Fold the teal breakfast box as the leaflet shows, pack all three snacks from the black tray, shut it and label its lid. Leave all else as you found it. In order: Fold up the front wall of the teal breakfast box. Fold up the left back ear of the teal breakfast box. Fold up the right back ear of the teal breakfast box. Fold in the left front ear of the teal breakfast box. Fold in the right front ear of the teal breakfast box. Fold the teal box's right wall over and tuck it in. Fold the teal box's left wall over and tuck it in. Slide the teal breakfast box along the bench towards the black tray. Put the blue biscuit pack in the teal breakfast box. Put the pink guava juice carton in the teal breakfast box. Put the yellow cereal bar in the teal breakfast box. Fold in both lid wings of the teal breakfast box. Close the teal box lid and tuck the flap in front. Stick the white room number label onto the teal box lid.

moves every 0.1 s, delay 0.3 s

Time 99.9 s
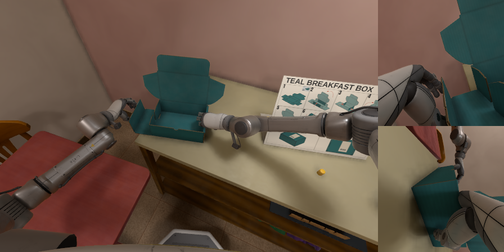C552 R519659378491572569402481506004t517542632i525561634m506563634r488565631e612582307 L432657390540583539497544410047t513482634i525418635m507418635r488418632e380622267 E504552

Rt502522491
Rt502522491 L501500501
Rt502522491
Rt502522491
Rt502522491
Rt502522491
Rt502522491 L501505501499499501500
R501514498t502522491 L502516502497496503500e512509501
R501515498t502522491 L505521502497494504500e517514501
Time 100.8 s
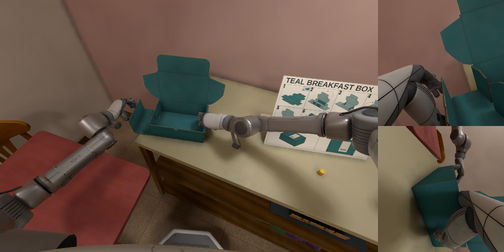C552 R519659378491572569402481506004t517542632i525561634m506563634r488565631e612582307 L432657391540583539497544410046t514480634i525418635m507418635r488418632e380622267 E504552

Rt502522491 L508514500498496502500e514512500
Rt502522491 L509500499499502498500e500499502
Rt502522491 L509486500502512494500e476476511
Rt502522491 L512476499504521490500
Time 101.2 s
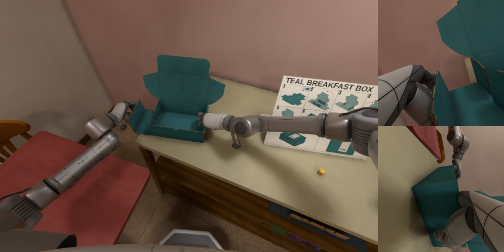C552 R519659378491572569402481506004t517542632i525561634m506563634r488565631e612582307 L434663391534585539501541409046t514480634i525418635m507418635r488418632e384625268 E504552

Rt502522491 L517471497505527486500i501501500
Rt502522491 L523469496509530489500
Rt502522491 L532470495517532501500
Rt502522491 L534476494520529508500t500499500
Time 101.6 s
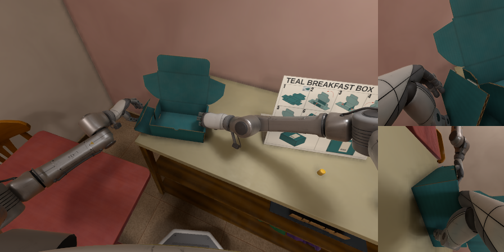C552 R520659378491572569402481506004t517542632i525561634m506562634r488565630e613583307 L439656390551580533486545412046t513481634i524417636m507418635r488418632e376616272 E504552

Rt502522491 L521487496512517506500
Rt502522491 Lt500497500
Rt502522491
Rt502522491
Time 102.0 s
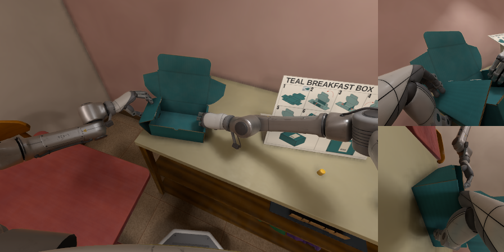C552 R519659378490572569402481506004t517542632i525561634m506562634r488565630e612583307 L451644387562574525452562438047t513482634i525419635m507418635r488418632e368593289 E504552

Rt502522491 L508499500505505503500t501497500
Rt502522491 L524496496517518512500t501496500
Rt502522491 L532495493527528519500
Rt502522491 L525499494531533522500
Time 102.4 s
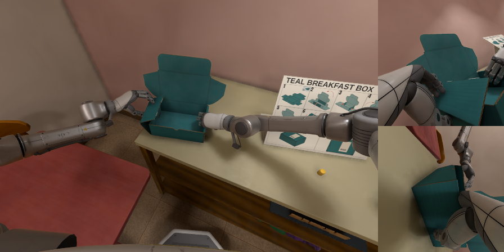C552 R520659378490572569402481506004t517542632i525561634m506562634r488564630e613583307 L452644387562574525450562440047t513482634i525419635m507418635r488418632e368591291 E504552

Rt502522491 L514504495531534522500t500499500i500502500m500503500r500503500
Rt502522491 L506508497531535522500t500494499i499503500m500501500r500506500
Rt502522491 L503511499527528520500t501492499i499504500m500502500
Rt502522491 L502514504519512516500t501492499i500504500r500504500
